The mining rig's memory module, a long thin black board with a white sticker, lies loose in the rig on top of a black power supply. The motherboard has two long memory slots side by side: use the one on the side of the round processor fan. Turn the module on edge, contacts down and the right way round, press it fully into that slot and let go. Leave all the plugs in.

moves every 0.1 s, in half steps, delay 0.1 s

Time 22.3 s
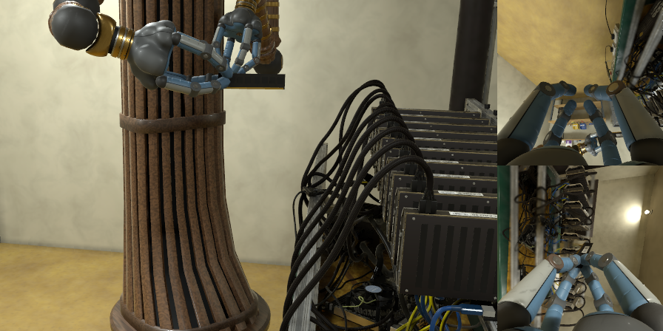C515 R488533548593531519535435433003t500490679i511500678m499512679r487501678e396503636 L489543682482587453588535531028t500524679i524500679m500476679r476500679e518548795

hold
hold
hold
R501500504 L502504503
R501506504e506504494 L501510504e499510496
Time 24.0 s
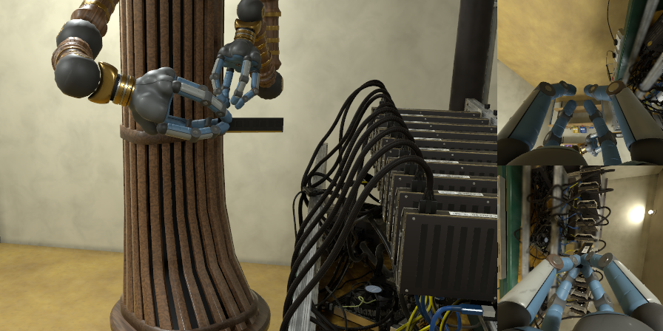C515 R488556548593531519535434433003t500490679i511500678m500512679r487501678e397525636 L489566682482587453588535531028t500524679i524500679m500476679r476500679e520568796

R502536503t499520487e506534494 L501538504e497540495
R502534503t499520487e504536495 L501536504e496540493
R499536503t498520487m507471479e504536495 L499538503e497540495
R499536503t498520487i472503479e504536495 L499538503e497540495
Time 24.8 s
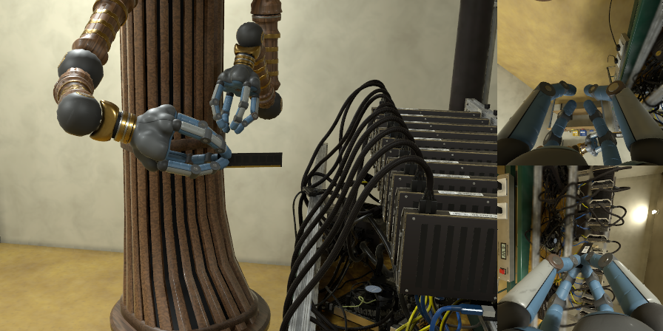C515 R488574548593531519535434433003t500490679i511500678m500512679r487501679e397545636 L489585682482587453588535531028t500524679i524500679m500476679r476500679e519589796

R499538503t498520487e504536495 L499540503e498540497
R499536503t498520487e504536495 L499538503e497540495
R501534504t498520487e504536495 L502536503e496540493
R501538504t498520487e505536497 L502540503e498540497
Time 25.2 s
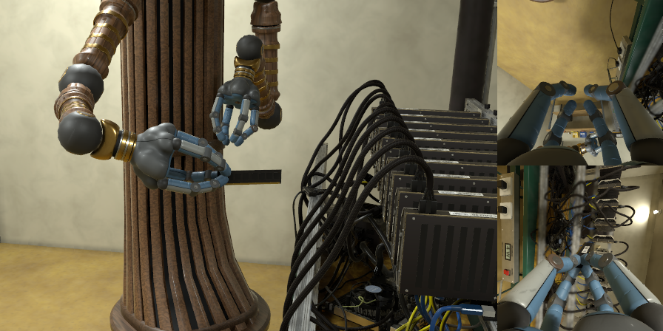C515 R488584548593531519535434433003t500490679i511500678m500512679r487501679e397554636 L489594682482587453588535531028t500524679i524500679m500476679r476500679e519598796

R501538504t498520487e505536497 L499540503e498540497
R502536503t498520487r526489483e504536495 L499538503e497540495
R501534502t498520487e504536495 L499536503e496540493
R499538503t498520487e504536495 L499538503e497540495
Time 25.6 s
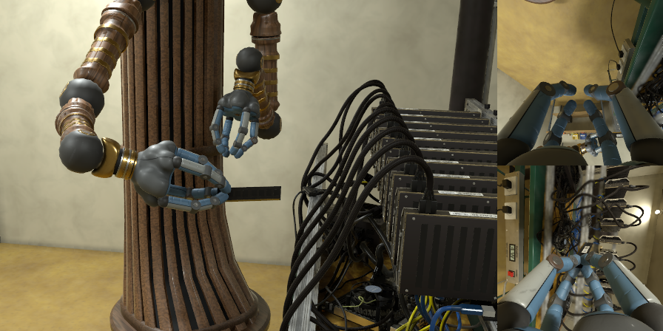C515 R488593548593531519535434433003t500490679i511500678m500512679r487501679e397563636 L489603682482587453588535531028t500524679i524500679m500476679r476500679e519607796

R501538504t498520487e504536495 L499538503e497540495
R501538504t498520487e505536497 L502540503e498540497
R499534503t498520487e505536497 L502538503e498540497
R499536503t498520487m508471480e504536495 L499538503e497540495
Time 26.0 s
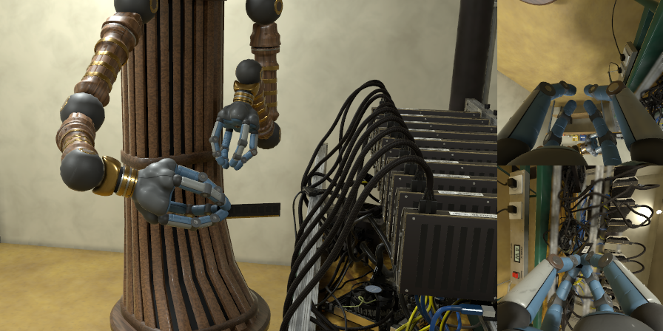C515 R488601548593531519535434433003t500490679i511500678m500512679r487501679e397570636 L489611682482587454588535531028t500524679i524500679m500476679r476500679e519614796

R501538504t498520487e502536496 L499538503e497540495
R501536504t498520487e503536498 L501538502e498540497
R499534503t498521487e505536497 L501538502e498538497
R501538502t498521487i471503479e505534497 L499540503e498540497
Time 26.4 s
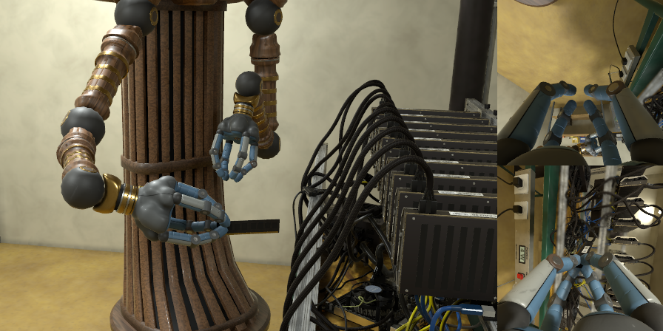C515 R488610548593531519535434433003t500490679i511500678m500512679r487501679e397581636 L489621682482587453588535531028t500524679i524500679m500476679r476500679e519625796

R502538503t498521487e504536495 L501540504e498540497
R501536504t498521487e503538498 L501538504e498540497
R499536503t498521487e503536498 L501538502e498540497
R499536503t498521486e504536495 L501538502e497540495
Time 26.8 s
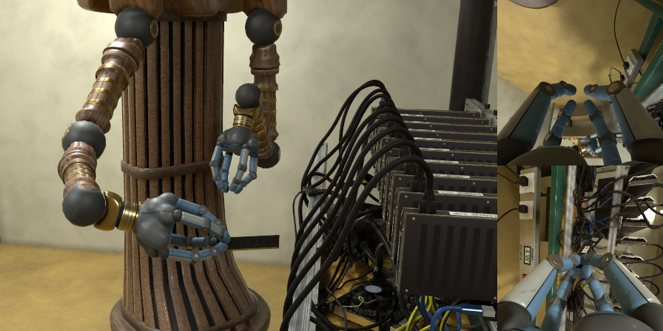C515 R488618548593531519535435433003t500490679i511500678m500512679r487501679e397587636 L489629682482587453588535531028t500524679i524500679m500476679r476500679e519631796

R501538504t498521486e504536495 L499538503e497540495
R501536504t498521486e503536498 L499536503e497540495
R499530503t498521487e502536496 L499532503e496540493
R501524502t498521487e499534496 L501528502e492540488
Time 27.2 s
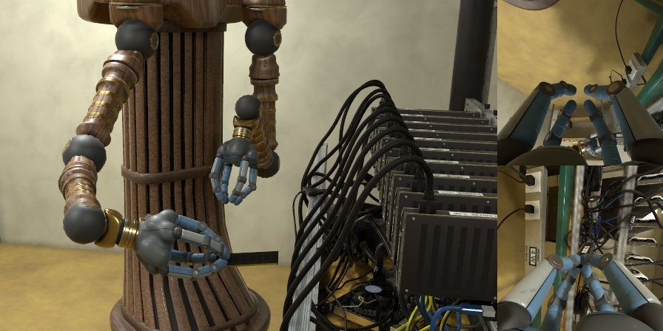C515 R488628548593531519535435433003t500490679i511500678m500512679r487501679e397599636 L489639682482587454588535531028t500524679i524500679m500476679r476500679e519643796

R501518502t498521487r525488483e502526496 L501520502e493532490
R499512503t498521486e503514498 L499512503e497518495
R501506504t498521486e503504498 L499508503e499508498
Rt498521486
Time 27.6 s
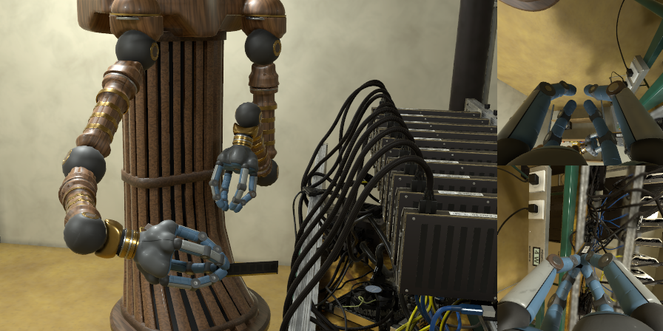C515 R488632548593531519535434433003t500490679i511500678m500512679r487501679e396603636 L489643682482587453588535531028t500524679i524500679m500476679r476500679e518647795

R499500503t498521487
Rt498521487
Rt498521486
Rt498521486
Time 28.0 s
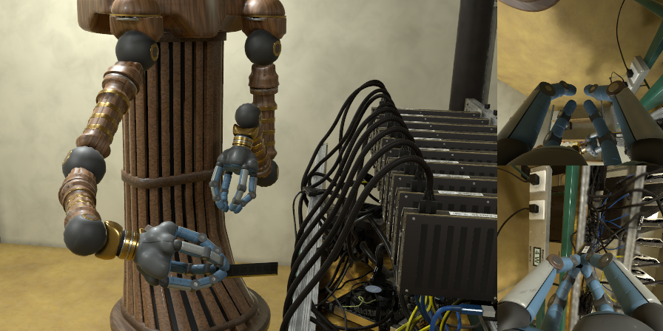C515 R488633548593531519535435433003t500490679i511500678m500512679r487501679e396603636 L489643682482587454588535531028t500524679i524500679m500476679r476500679e518647795

Rt498521486
Rt498521486 L499502503
R499496503t498521486m509472480e502504496 L499506503e498508497
Rt498521486e501510497 L501512502e498514497
Rt498521486i471504479e498512497 L501514502e498518497
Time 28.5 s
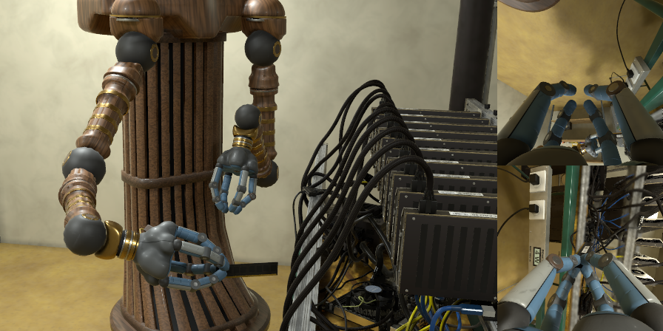C515 R488633548593531519535434433003t500490679i511500678m500512679r487501679e396605636 L489645682482587454588535531028t500524679i524500679m500476679r476500679e519649795

Rt498521486e498514497 L501518502e498520497
Rt498521486e498518497 L499522503e498524497
R502496503t498521486e497520495 L499524503e498526497
Rt498521486e497522495 L501528502e498530497
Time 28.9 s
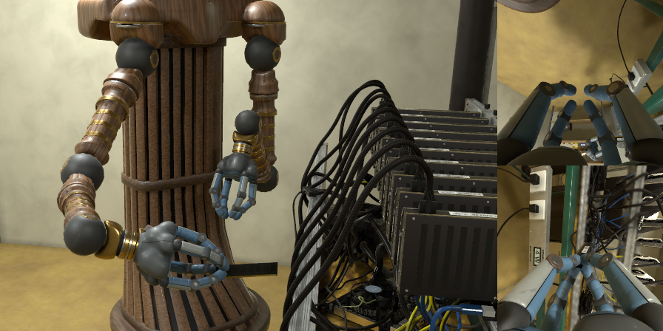C515 R488633548593531519535435433003t500490679i511500678m500512679r487501679e395608636 L489649682482587454588535531028t500524679i524500679m500476679r476500679e519653795

Rt498521486r525488483e497524495 L501532502e498532497
R499496503t498521486e497526495 L499534503e498536497
Rt498521486e496528493 L499536503e498538497
Rt498521486e496530493 L501538502e498540497
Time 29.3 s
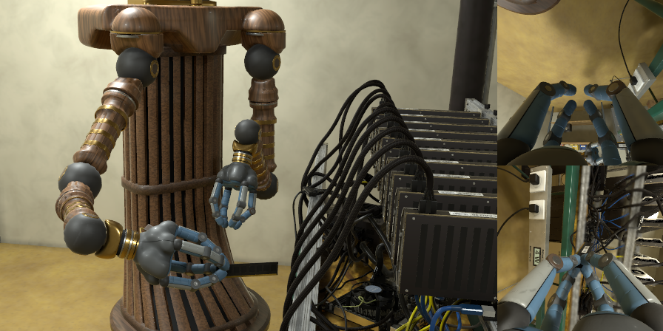C515 R488632548593531519535435433003t500490679i511500678m500512679r487501679e393615635 L489658682482587454588535531028t500524679i524500679m500476679r476500679e519662795

Rt498521486e497530492 L501540502e499540498
Rt498521486e497528492 L499540503e499540498
Rt498521486e497528492 L499542503e500540500
Rt498521486e497526492 L501542502e500540500
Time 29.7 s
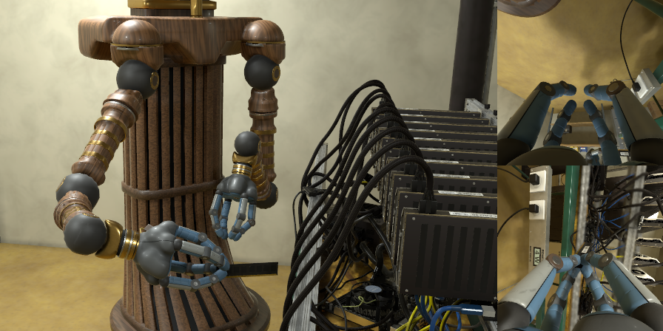C515 R488632548593531519535435433003t500490679i511500678m500512679r487501679e392621635 L489666682482587453588535531028t500524679i524500679m500476679r476500679e519669795

Rt498521486i471504478e497526492 L501542502e500540500
Rt498521486r525487483e499526491 L499542503e500540500
Rt498521486e499526491 L499542503e500540500
Rt498521486e499524491 L501540502e499540498
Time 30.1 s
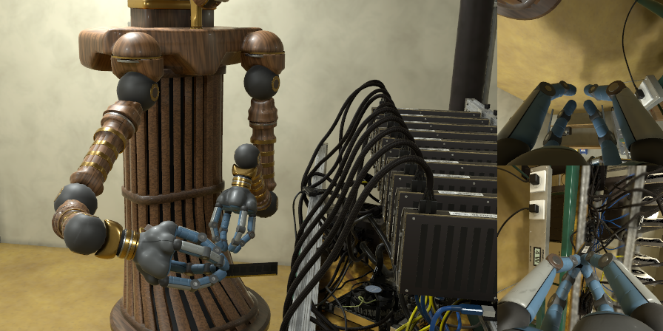C515 R488632548593531519535435433003t500490679i511500678m500512679r487501679e391627633 L489676682482587453588535531028t500524679i524500679m500476679r476500679e519678796

Rt498521486e499524491 L501540502e499540498
Rt498521486e499524491 L501538502e498540497
Rt498521486e499524491 L499534503e497540495
Rt498521486e499524491 L499530503e496540493
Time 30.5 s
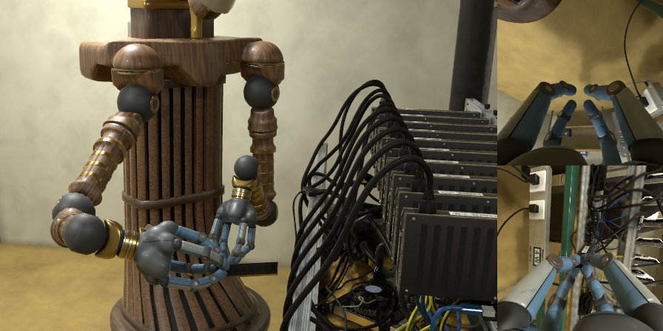C515 R488632548593531519535435433003t500490679i511500678m500512679r487501679e390633632 L489685682482587453588535531028t500524679i524500679m500476679r476500679e519687796

R499498503t498521486e498522489 L501528502e493540490
Rt498521486e499520491 L501526502e493534493
Rt498521486e500516493 L499522503e495526496
R502498503t498521486e501510494 L499520503e499520498
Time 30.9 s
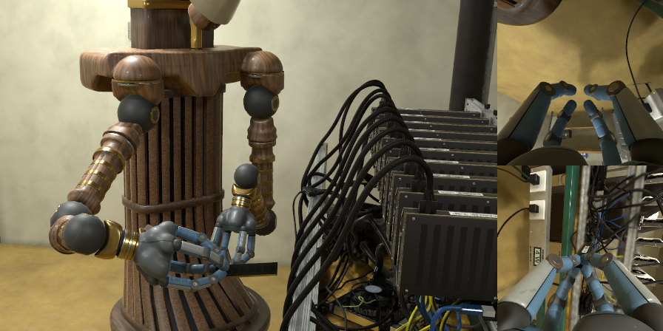C515 R488632548593531519535435433003t500490679i511500678m500512679r487501679e389639630 L490692682482587453588535531028t500524679i524500679m500476679r476500679e518696795

Rt498521486e501508494 L499516503e499516498
Rt498521486 L501512502e499512498
Rt497521486 L500508500e498508497
Rt497521486
